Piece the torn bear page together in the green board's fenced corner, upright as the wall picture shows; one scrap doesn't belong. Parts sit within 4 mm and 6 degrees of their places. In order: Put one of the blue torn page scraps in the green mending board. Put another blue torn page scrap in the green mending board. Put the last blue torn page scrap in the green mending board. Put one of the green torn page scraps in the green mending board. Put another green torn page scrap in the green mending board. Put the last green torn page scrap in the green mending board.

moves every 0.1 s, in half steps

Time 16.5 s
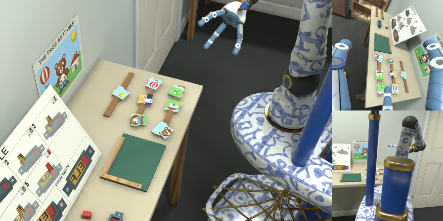C546 R547713538443543430422498563142t500418647i571541647m429541647e608639520

hold
R493506503513498506500t500506500i495497500m505497500
R484516506532494513500t500512500i490494500m510494500
R476524508546490520500t500511500i490494500m510494500
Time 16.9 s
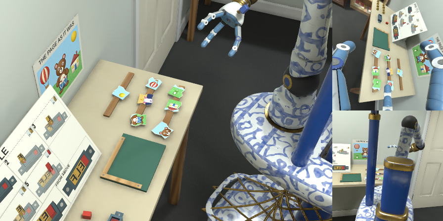C546 R544715539442549435421484559130t500427647i563536647m437536647e608639518

R470528509556486524500t500509499i491495499m509495499
R467530510561484523500t500506500i491495500m509495500
R469530511564482522500t500505500i490495500m510495500
R469530511564480519500t500506500i490494500m510494500
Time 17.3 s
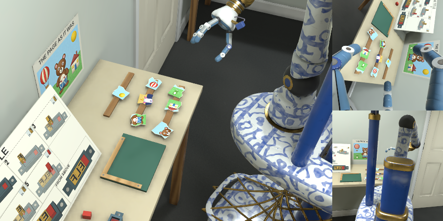C546 R539722541440562450420453538110t500434647i554531647m446531647e609638513

R469530511563480517500t500507500i490494500m510494500
R467528510564480515500t500508500i490494500m510494500
R466528512565478513500t500508500i491495500m509495500
R465528513565476511500t500508500i496498500m504498500
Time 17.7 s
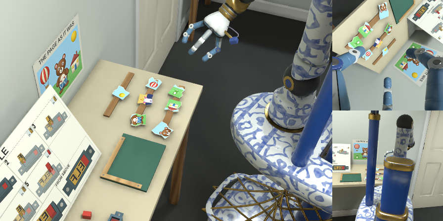C546 R531729545438574474424435494084t500445647i541524647m459524647e611638507

R464528515565476506500t500508500i497498500m503498500
R463528514564476503500t500509500
R461528513563474502500t500501500i494496499m506496499
R462530511564474501500t500508499i485491497m515491497
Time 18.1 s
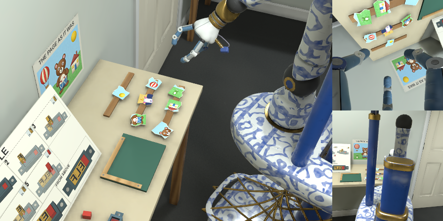C546 R523735549439579497431446452073t500452647i537521646m463521646e610638506

R462534511566472497500t500502500i498499500m502499500
R466534509559474493500i504503501m496503501
R471532508550476489500t500499500
R477530507542476487500
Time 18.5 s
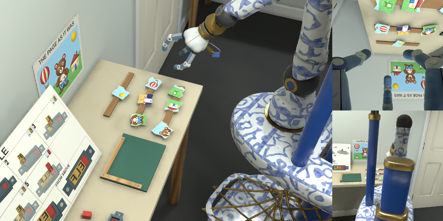C546 R516742551443580517442475423072t500455647i537522647m463522647e606638509

R476530504537476486500i502501500
R473532504530470483500
R475534505523466475500
R477536509522464469500
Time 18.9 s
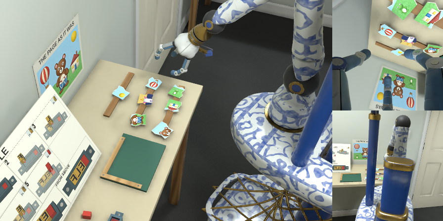C546 R512748552449583521457496410073t500455646i539522647m462522647e597640514

R477540514517458466500
R474544514513452461500
R471546515509450460500
R469542511507448464500
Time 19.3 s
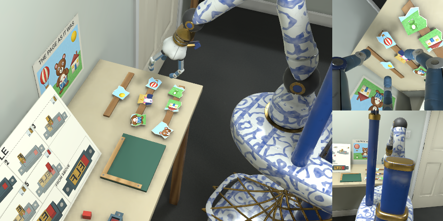C546 R506759555469594514495514401073t500455646i539522647m462522647e583645520

R472538513503452469500
R472538513501456469500
R468542513493466470500
R464546515489476469500
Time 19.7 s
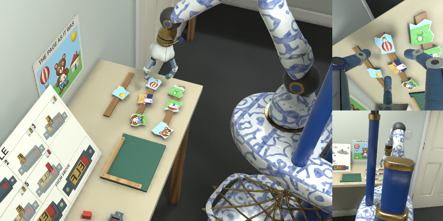C546 R501767558488599505527508404073t500455646i539522647m462522647e570654529

R470540514488488474500
R479530510491496480500
R490516505
R496506502499500497500
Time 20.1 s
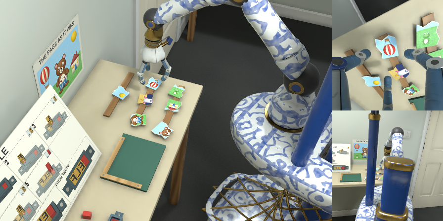C546 R497773560500600500531500405073t500455646i539522647m462522647e560664535

hold
hold
R503510507
R506524513
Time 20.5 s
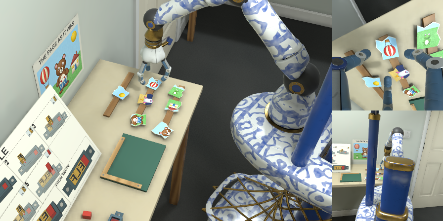C546 R497774560500600500531500405073t500455646i539522647m462522647e559665535

R506538516
R506544516501500498500
R504538512
R503528507
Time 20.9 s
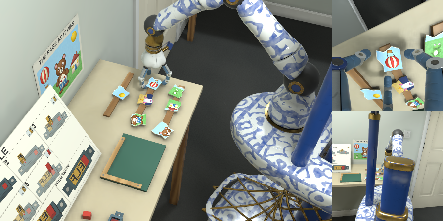C546 R499782563501600500531500405073t500455646i539522647m462522647e557669538

R502518501
R500510500
R500504500
hold
Rt500503500i498498500m502498500
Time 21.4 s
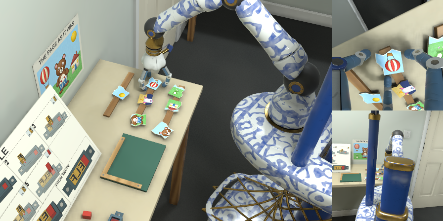C546 R499784563501600501531500405073t500455646i539522647m462522647e556670538

Rt500505500i496497500m504497500
Ri496497500m504497500
Rt500505500i495498500m505497500
Rt500505500i495498500m505497500
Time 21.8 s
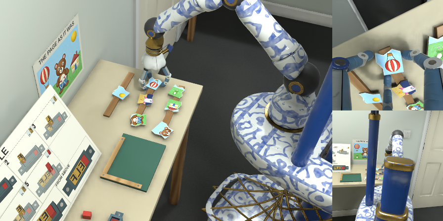C546 R499784563501600501531500405062t500461646i534520647m466519647e556670538

Rt500505500i495498500m505497500
Rt500505500i495497500m505497500
Rt500500501i499499500m502499500
Rt500502500i497498499m504498499
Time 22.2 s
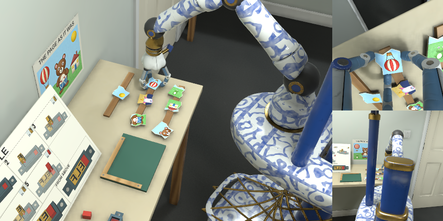C546 R499784563501600501531500405056t500464647i532519647m469518647e556670538

Rt500502499
Rm503499499
R500494500m501499499
R500488500
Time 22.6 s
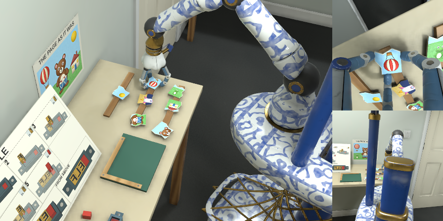C546 R499784563501600501531500405055t500464646i531518647m471517647e556670538

R500480500i498497499
R500474500
R500472500
R500472500
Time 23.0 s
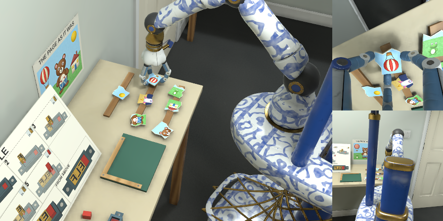C546 R499779563501600501531500405055t500463646i531518647m470517646e558667538

R500480500
R500492500498500499500
hold
hold
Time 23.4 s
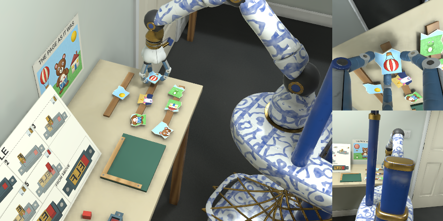C546 R499777563501600500531499405055t500463646i531518647m470517646e559667537

R496498483500506500500
R494496465500514500500
R491492444500520500500
R488490430500526500500
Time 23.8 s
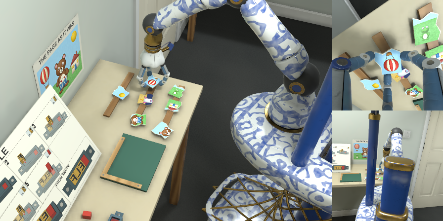C546 R497776557501600500522500403055t500463646i531518647m470517646e558665534

R482490413500532500500e490484441
R480490397500538500500
R479490392500540500500
R482494391499542502500
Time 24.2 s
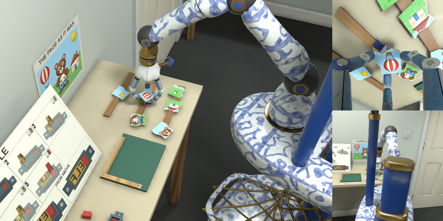C546 R493774534501600500493500400055t500463646i531518647m470517646e556662521

R480498390499542502500
R480500390498540499500
R479500389498540499500
R479500389498542499500
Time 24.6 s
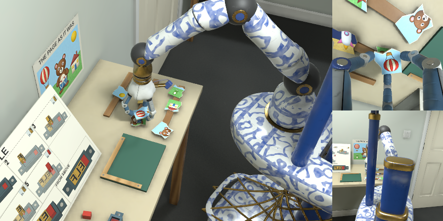C546 R488774511500600500464500407055t500463646i531518647m470517646e554663509

R480502390500542500500
R480502390499540502500
R481504393497540501500
R480506390498542499500
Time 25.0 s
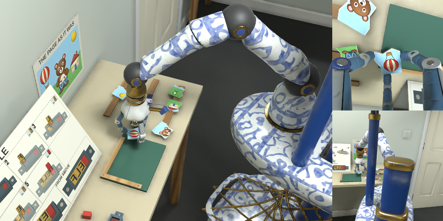C546 R484775489500600500438500422055t500463646i531518647m470517646e551666496

R480510390498542499500e490530430
R481512393500540500500
R485512412499532502500
R488510433499526502500
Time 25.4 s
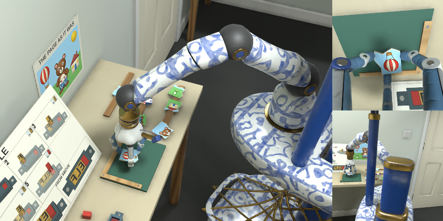C546 R480777470501600500421501439055t500463646i531518647m470517646e549673482

R491508454499518502500
R493506467499512502500
R496502483
hold
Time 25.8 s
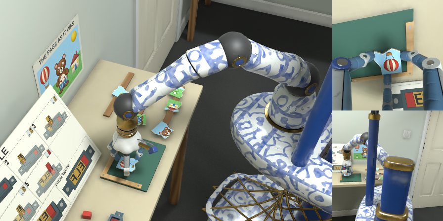C546 R479778462500600500415500447055t500463646i531518647m470517646e548676478

hold
hold
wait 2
R496508502501502498500
R492514505
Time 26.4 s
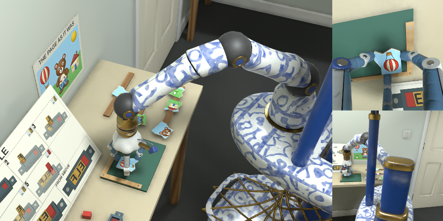C546 R479778463500600500415500447055t500463646i531518647m470517646e548676478

R491520503
R493518503498500499500
R497514501
R499510502i498498500m501500500
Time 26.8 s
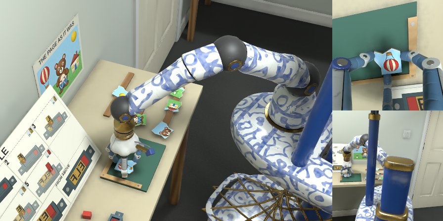C546 R477782463501600500415501448055t500463646i531518647m470517646e546679478

Rt500501500i499499500m501500500
Rt500499500i501500500m499500500
Rt500498500i501501500m499500500
Rt500498500i502501500m498501500
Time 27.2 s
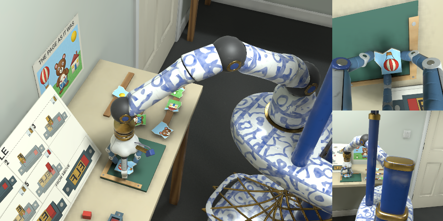C546 R477783463501600500415501448056t500462647i532518647m470517646e546680478

Rt500497500i502501500m497502500
Rt500499500i502501500m496502500
Rt500499500m497502500
R500498500500504500500
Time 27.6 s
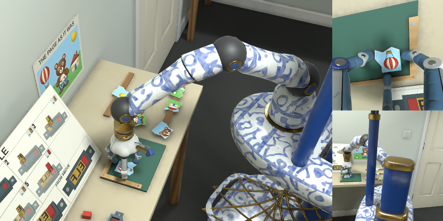C546 R477783463501600500415501448062t500460647i534520647m466519646e546680478

R502490501494516506500
R502482501488528511500t500503500i497498500m502499500
R505480503483540515500t500508500i495497500m507496500
R506484502478548516500t500505500m505497500
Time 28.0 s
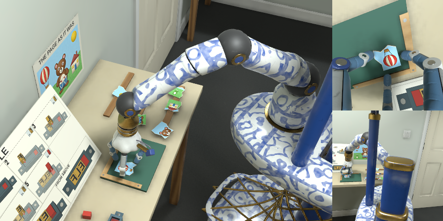C546 R477781463495600495408494460061t500461647i533519647m466519646e549674480

R511488502476550515500t500505500i495497500m504498500
R512492503472550513500t500504500i495498500m504498500
R512494500471548512500t500503499i497498499m503499499
R511496502469548511500t500502500i498499500m501500500
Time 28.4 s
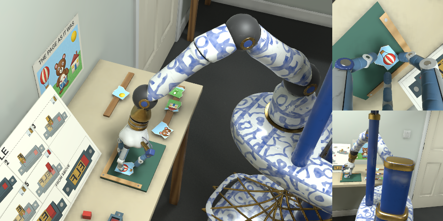C546 R479779463480596481402479498047t500468647i527516647m472516646e554666486

R509502504466548509500t500502500i497498499m502499500
R507508504467544507500t500502500
R503506502478526505500t500501500i499500500m500499500
Ri501501500m500500501
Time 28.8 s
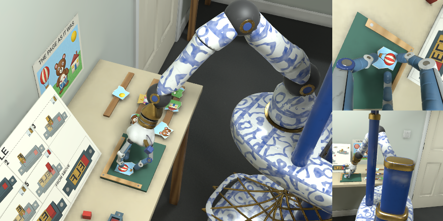C546 R480779463465589469409477535042t500471646i524514646m474515646e554663498

Ri501501501
R500500500500500500500
hold
R500498500
R500500500499500502500
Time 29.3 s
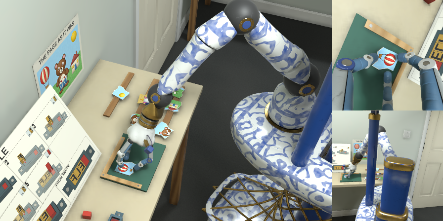C546 R480779463465588469410477536043t500471646i526515647m474515647e554663498

R502508501492498509500
R502512504485498516500
R498504506488500516500
R496498502494500510500
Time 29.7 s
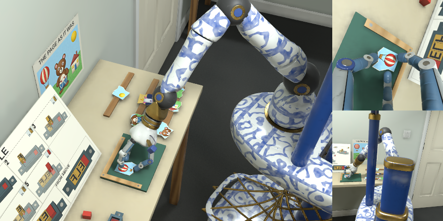C546 R480781463459583463411473537043t500471646i526515647m474515647e551667515

R494500494
R491502496497500501500
R487500494
R485498490
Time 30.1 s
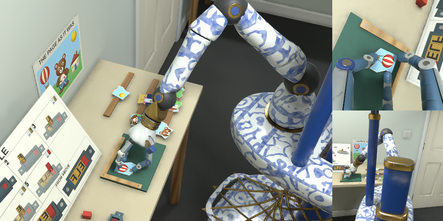C546 R478781462457581461412471537043t500471646i526515647m474515647e549668516

R481498488
R479500491
R482500491
R482498491
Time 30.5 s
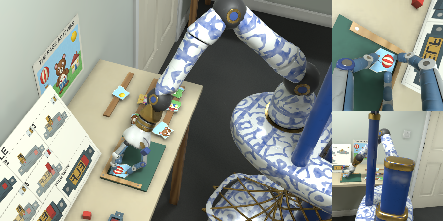C546 R475781460457581461412471537043t500471646i526515647m474515647e548669512

R487498494
R492500495
Rm501500500
hold
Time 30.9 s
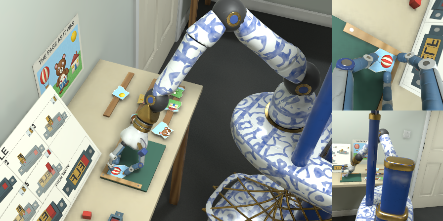C546 R473781460457582461412471538043t500470646i526515647m473515647e548669510

hold
R503490502m501501499
R511476509t500497500i503501499m499502499
R520464520498502499500t500491501i508504500m493505500
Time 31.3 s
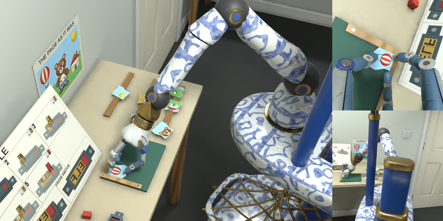C546 R474778461457581461412471538045t500469646i527515646m474516646e549667510

R530460531498504499500t500486500i512507500m488507500
R541462550497506498500t500484500i515509500m485508500e545460534
R553470570497506493500t500484500i515509500m485508500e552458538
R559484583504506486500t500489500m489506500
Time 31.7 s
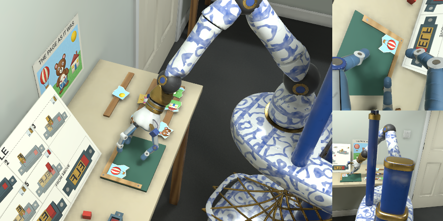C546 R483771472457582462413474542083t500450647i543525647m458525647e558659517

R561496587513508475500
R557500582521508468500
R553498577525508464500
R550502577531508463500
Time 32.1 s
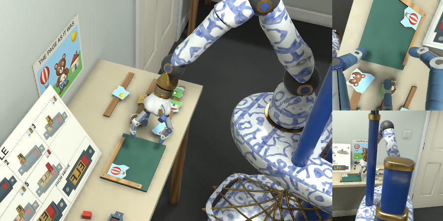C546 R496770489474594476411487544091t500446647i547527647m454527646e566652506

R550508575531510463500
R543516566529508466500
R535522556527506470500
R526522541521504478500
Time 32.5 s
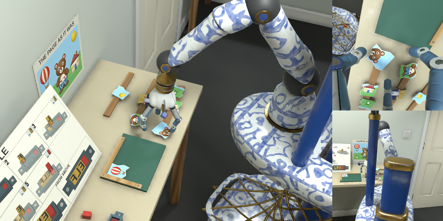C546 R505774502495600494412498547091t500446647i547527647m453527646e565653497

R518518528517504485500
R509512515
hold
R502500501
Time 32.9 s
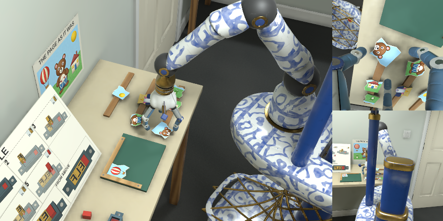C546 R506776505499600500413500548091t500446647i547527647m453527646e563655495

hold
R500500500t500501500i499499500m501499500
R499506502
R499512502
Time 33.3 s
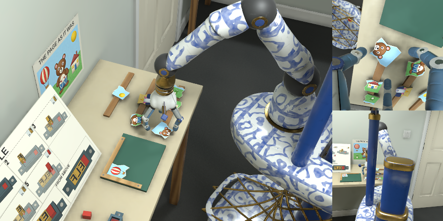C546 R507776505500600500412500548090t500447647i546527647m454527646e563655495

R499524502
R497532501
R497530501
R499524502
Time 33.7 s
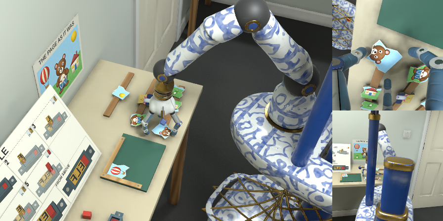C546 R506782505500600500412500548090t500447647i546526647m454526646e559658495

R502514501500500500500
R500510500
hold
hold
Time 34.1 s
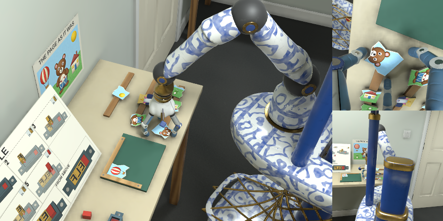C546 R506784505500600500412500548089t500447647i546526647m454526646e558660495

Rt500502500i498499500m503499500
Rt500505500i496498500m505498500
Ri496498500m505498500
Rt500505500i496498500m504497500
Rt500505500i496498500m504497500
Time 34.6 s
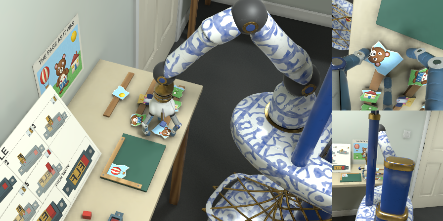C546 R506784505500600500412500548080t500452647i542524647m459524646e558660495

Rt500505500i496498500m504497500
Rt500505500i496497500m504498500
Rt500505500i496497500m504498500
Rt500505500i496497500m504498500
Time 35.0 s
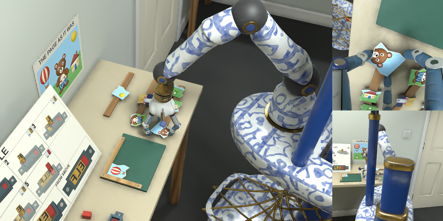C546 R506784505500600500412500548068t500459647i537521647m464521647e558660495

Rt500505500i495498500m504498500
Rt500501500i499500500m501499500
Rt500502499i497498499m503498499
hold
R500494500
R502488501i497499500
